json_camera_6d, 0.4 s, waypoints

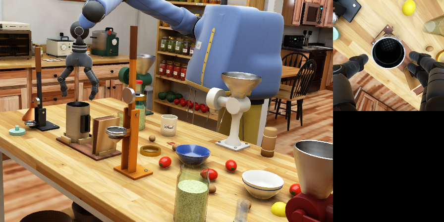R -375 -75 1651, -8 96 25, 100 9 -3, 94, tips 0 -59 176, 15 57 178, -15 58 178. Base. Camera 591, 8 -96 -25
{"arm": {"position": [-0.375, -0.075, 1.651], "rotation": [0.048, -0.250, 0.967, 0.996, 0.086, -0.027], "gripper": 0.094, "thumb": [0.000, -0.059, 0.176], "index": [0.015, 0.057, 0.178], "middle": [-0.015, 0.058, 0.178]}, "base": [0.000, 0.000, 0.000]}

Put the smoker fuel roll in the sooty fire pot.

{"arm": {"position": [-0.347, -0.137, 1.668], "rotation": [0.239, -0.222, 0.945, 0.968, 0.127, -0.215], "gripper": 0.086, "thumb": [0.000, -0.054, 0.176], "index": [0.015, 0.054, 0.178], "middle": [-0.015, 0.055, 0.178]}, "base": [0.000, 0.000, 0.000]}
